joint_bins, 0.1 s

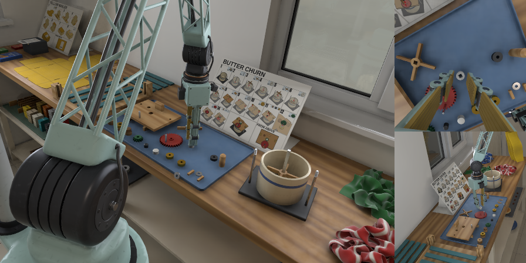R joints -23 40 118 0 23 58, 646 257 50, -1 0 -100, -58 -81 0, 36. Torso joints 167. Base. Camera -148 -395 716, 67 53 -53, 65 -76 7

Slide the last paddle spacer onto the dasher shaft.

128 129 129 128 127 128 52 128 128 128 128
